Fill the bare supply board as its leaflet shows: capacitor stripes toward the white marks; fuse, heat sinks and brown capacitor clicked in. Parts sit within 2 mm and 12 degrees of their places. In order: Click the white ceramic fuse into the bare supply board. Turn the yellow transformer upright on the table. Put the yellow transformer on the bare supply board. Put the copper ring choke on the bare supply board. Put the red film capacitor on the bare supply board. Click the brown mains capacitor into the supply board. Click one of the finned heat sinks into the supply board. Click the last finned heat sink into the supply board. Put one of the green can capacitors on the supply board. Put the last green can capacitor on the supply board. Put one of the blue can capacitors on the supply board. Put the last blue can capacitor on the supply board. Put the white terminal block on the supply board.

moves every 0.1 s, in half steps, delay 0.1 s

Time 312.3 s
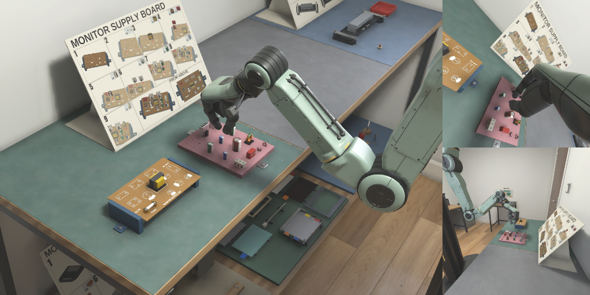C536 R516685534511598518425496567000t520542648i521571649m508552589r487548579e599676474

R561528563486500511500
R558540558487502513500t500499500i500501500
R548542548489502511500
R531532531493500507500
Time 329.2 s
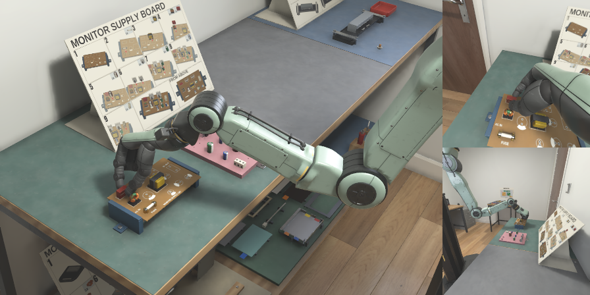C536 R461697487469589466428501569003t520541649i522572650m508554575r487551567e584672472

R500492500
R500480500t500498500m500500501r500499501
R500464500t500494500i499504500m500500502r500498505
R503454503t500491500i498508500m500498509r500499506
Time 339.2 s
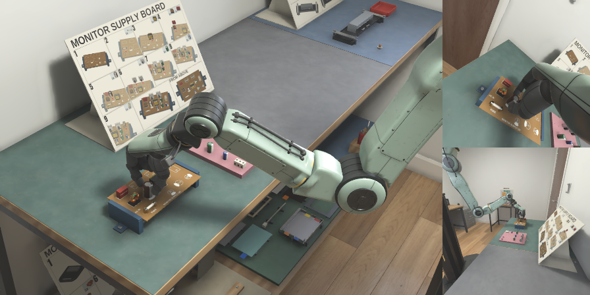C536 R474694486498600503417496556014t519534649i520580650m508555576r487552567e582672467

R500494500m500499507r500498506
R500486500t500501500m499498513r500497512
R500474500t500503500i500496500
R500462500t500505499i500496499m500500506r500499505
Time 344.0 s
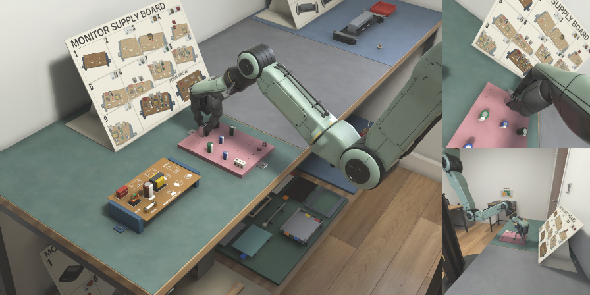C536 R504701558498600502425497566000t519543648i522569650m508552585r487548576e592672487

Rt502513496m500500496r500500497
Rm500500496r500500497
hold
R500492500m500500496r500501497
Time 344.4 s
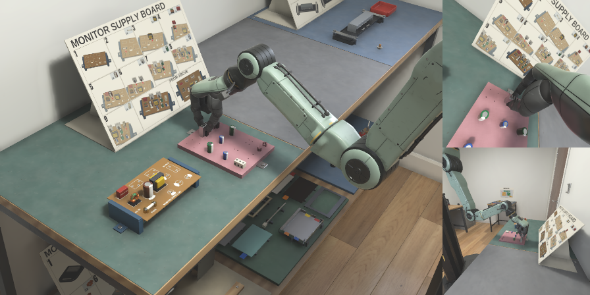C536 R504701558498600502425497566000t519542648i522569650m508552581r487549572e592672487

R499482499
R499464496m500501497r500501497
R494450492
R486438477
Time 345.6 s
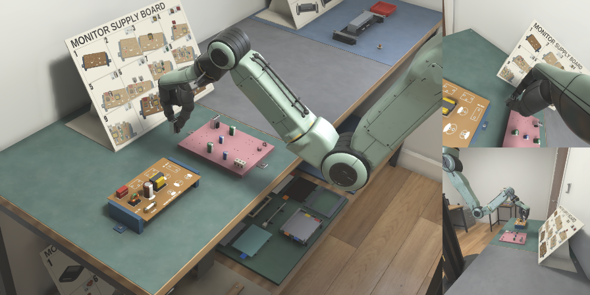C536 R483679524498600502425497566000t519542648i522569650m508554576r487552568e578669480

R444500408
R446502410500500500500
R447506414
R456516428
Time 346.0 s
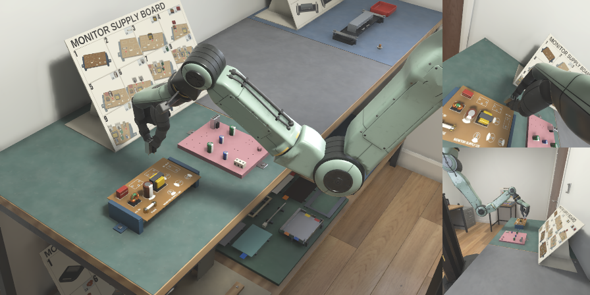C536 R471680504498600503425497566000t519542648i522569650m508554576r487552568e571667473

R467528445
R481542468
R493548487
R499538496
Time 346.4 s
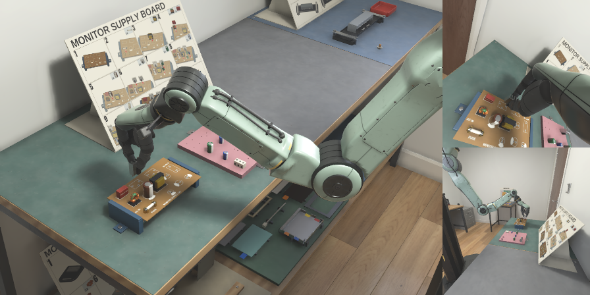C536 R466687496498600503425497566000t519542648i522569650m508554576r487552568e570667470

R500522500
R500510500
hold
hold
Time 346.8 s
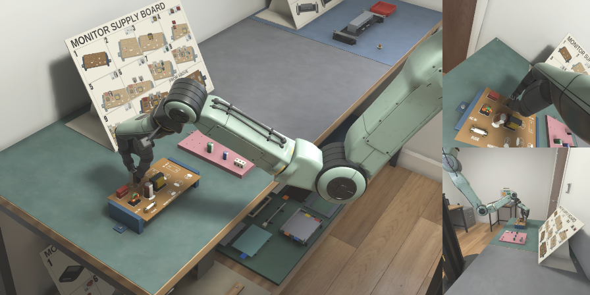C536 R466691496498600502425497566000t519542648i522569650m508554576r487552568e572668470

hold
R501500501500502503500
R501504501501502504500
R501506501
R500506503
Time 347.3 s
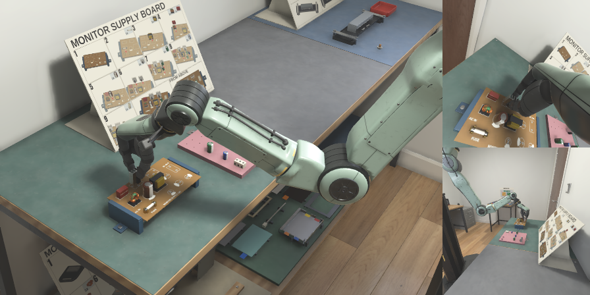C536 R466692496496600503425495566000t519542648i522569650m508554576r487552568e573668469

R499504501
R500504500
hold
hold
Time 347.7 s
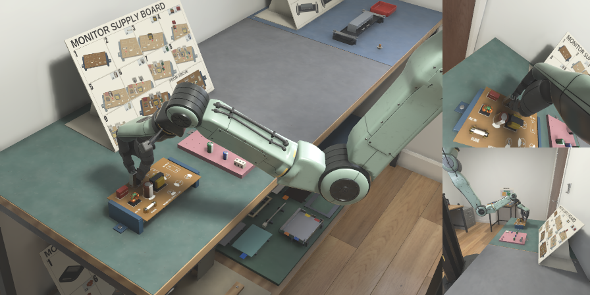C536 R466693496496600503425495566000t519542648i522569650m508554576r487552568e574668470

hold
R499502499t503519494i503481493
Rt503521493i504479492
R500502500t503522493
R500504500i504478491
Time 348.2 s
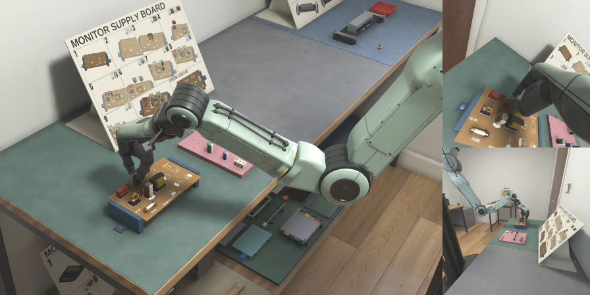C536 R466693496496600503425495566000t520543648i522568650m508554576r487552568e574668469

R500508500
R500512500
R500516500
R500520500
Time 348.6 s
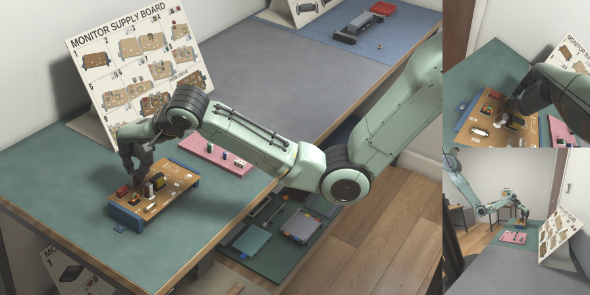C536 R466694496496600503425495566000t519544648i522569650m508554576r487552568e574669469

R500522500
R501520499
R500512500
R500506500
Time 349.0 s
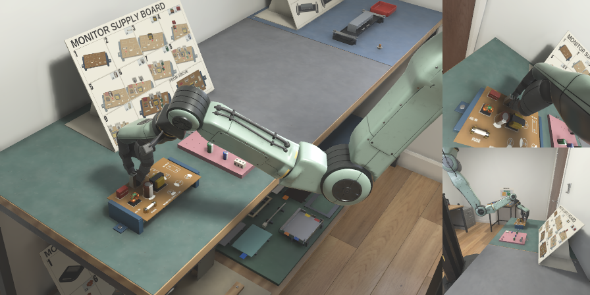C536 R466694496495600503425494566000t519544648i522569650m508554576r487552568e574669469

R500500500
R500496500
R500494500
hold
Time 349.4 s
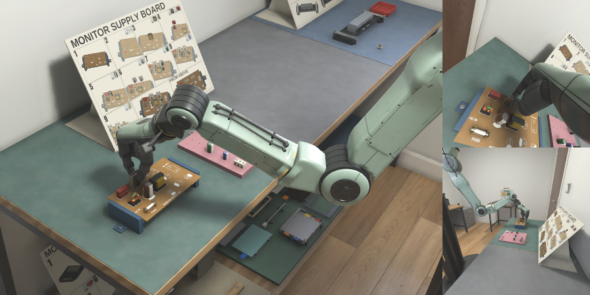C536 R466694496496600503425495566000t519543649i522568650m508554576r487552568e574669469

hold
R500498500t501511496i501489496
R500502500t500501500i500500501
Rt500499500i500501500
hold
Rt501500500i500500499
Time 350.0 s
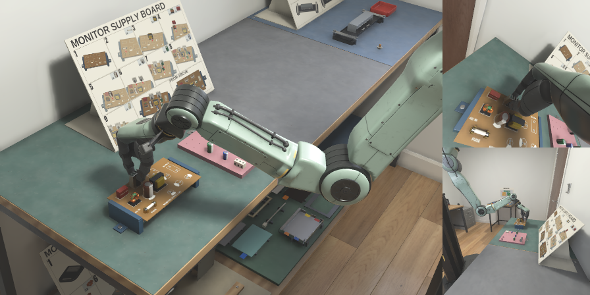C536 R466694496496600503425495566002t519541649i522570651m508554576r487552568e574669469

Rt500499500i500501500
Rt501495500i500505500m500500501r500500501
Rt501494499i499507499m500501504r500498505
Ri499505499m500500506r500499506
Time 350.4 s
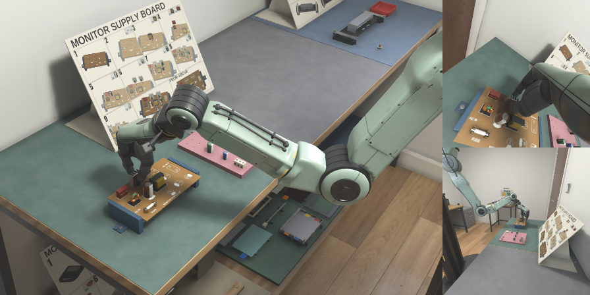C536 R466694496496600503425495566006t519538649i522573650m508554577r487552568e574669469

Rt500499500i499502500m500499506r500499506
R500492500m500499504r500499506
R500482500i499500500m500499508r500498506
R500468500m500498505
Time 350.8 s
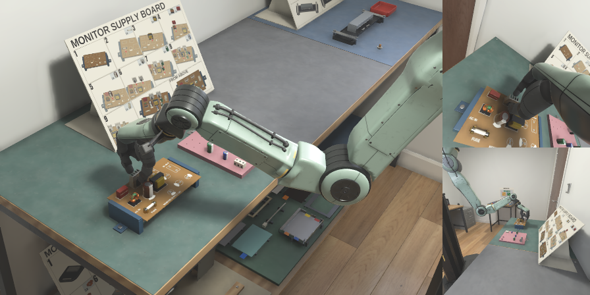C536 R466693496496600503425495566010t520536649i521577650m508553584r487549577e573668470

R501460501m500499504
R509466511m499500502
R519478527
R530490549
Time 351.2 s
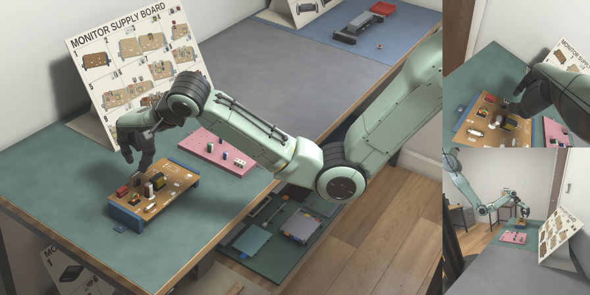C536 R467686498496600503425495566009t520536649i521577650m508552589r487548580e572668471

R541496569
R551500582
R556500589
R557500590500500497500
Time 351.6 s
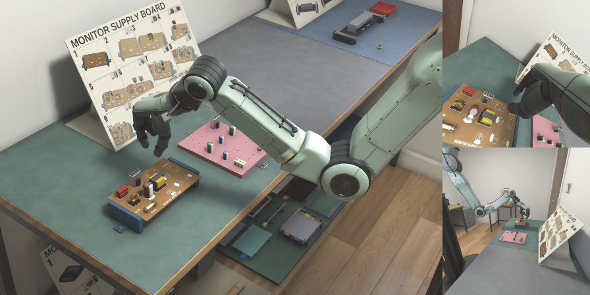C536 R477685513496600503425495566009t520536649i521577650m508552590r487548580e579670476

R557498590
R558500592
R558500592
R558500592
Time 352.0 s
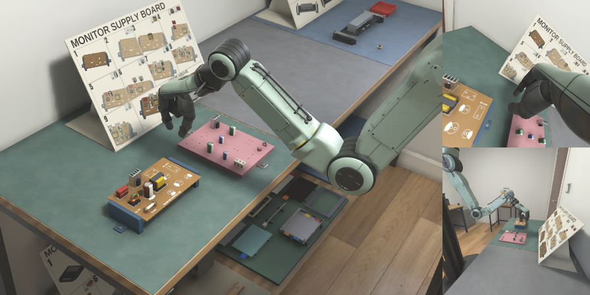C536 R489685534497600502425496566009t519536649i521577650m508552590r487548580e584671482

R557502593
R556508592
R556514589501498499500
R550526580
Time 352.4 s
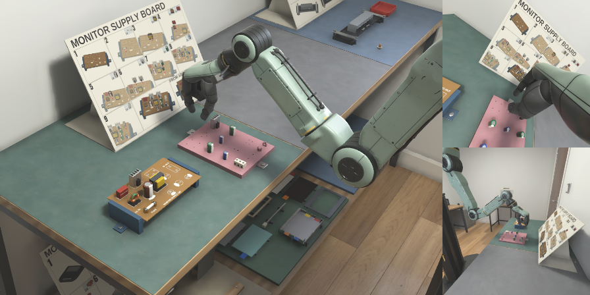C536 R502686554497600502425496566009t519536649i521577650m508552590r487548580e588671489

R544536569500500500500
R531532548
R519520530
R509510514501500499500
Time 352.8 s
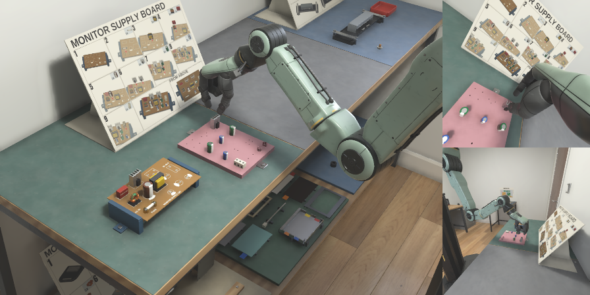C536 R510693567497600502424497565009t519536649i521577650m508552590r487548580e591671492

hold
hold
hold
hold
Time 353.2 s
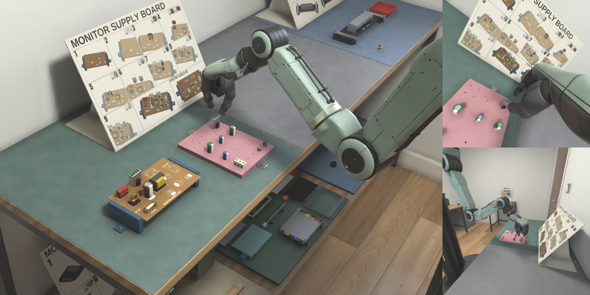C536 R511693569498600502424497565009t519536649i521577650m508552590r487548580e591671492

R499504499
R499508499
R500516500
R500524500
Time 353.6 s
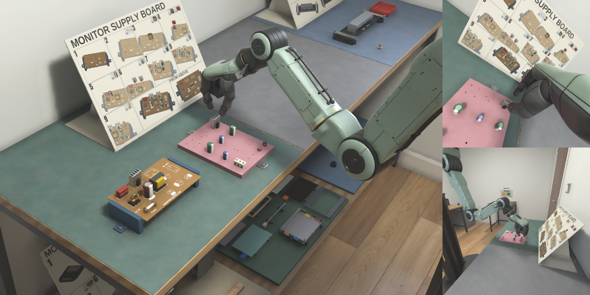C536 R511695568498600502424497565009t519536649i521577650m508552590r487548580e591671492

R501528499
R500526500
R500520500
R500512500
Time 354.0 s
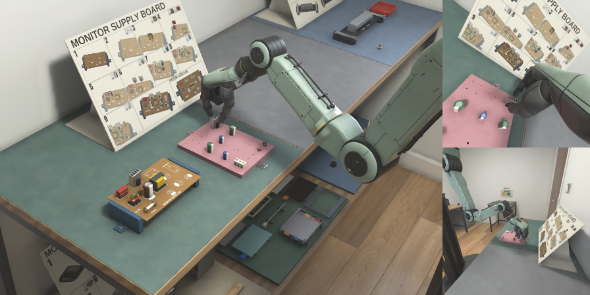C536 R511701568498600502424497565009t519536649i521577650m508552590r487548580e593672491

hold
hold
Rt500502500i500499500
Rt500505500i501496500
Rt500505500
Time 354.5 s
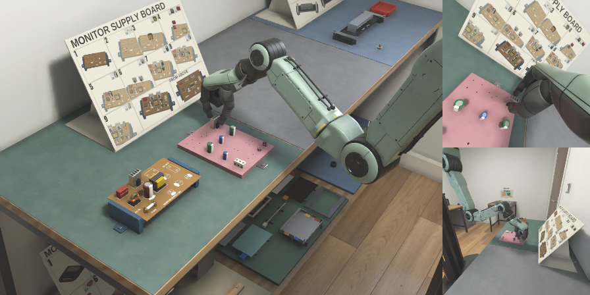C536 R511701568498600502424497565007t520538649i521576650m508552590r487548580e593672490

Rt500505500i500495500
Rt500505500i500496500
Rt500504500i500496500
Rt500501500i500499500
